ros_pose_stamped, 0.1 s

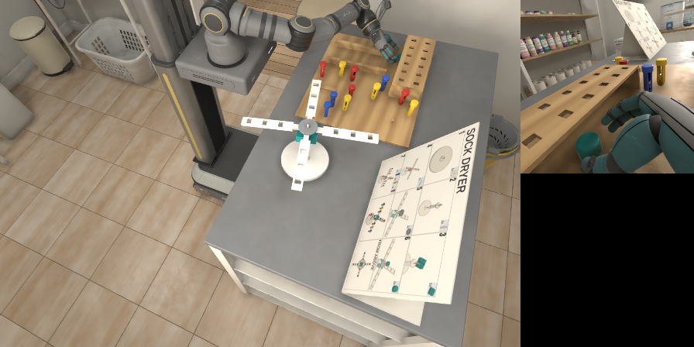R 612 268 887, 80 16 -57, 20 -98 0, 45, tips 13 10 105, 18 68 105, 3 68 105. Base. Camera 595 -787 1717, -26 43 -87, 91 40 -7
pose: {position: {x: 0.6124, y: 0.2681, z: 0.8868}, orientation: {x: -0.883, y: -0.088, z: -0.459, w: 0.045}}
gripper: {position: 0.0451}
thumb: {thumb_x: 0.0128, thumb_y: 0.0105, thumb_z: 0.1045}
index: {index_x: 0.0177, index_y: 0.0682, index_z: 0.1053}
middle: {middle_x: 0.0033, middle_y: 0.0683, middle_z: 0.1052}
base: {forward: 0.0000, left: 0.0000, turn_left: 0.000}

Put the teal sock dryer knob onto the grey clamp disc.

pose: {position: {x: 0.6298, y: 0.2708, z: 0.8741}, orientation: {x: -0.883, y: -0.089, z: -0.459, w: 0.045}}
gripper: {position: 0.0244}
thumb: {thumb_x: 0.0128, thumb_y: 0.0225, thumb_z: 0.1045}
index: {index_x: 0.0177, index_y: 0.0562, index_z: 0.1053}
middle: {middle_x: 0.0033, middle_y: 0.0562, middle_z: 0.1052}
base: {forward: 0.0000, left: -0.0001, turn_left: 0.000}
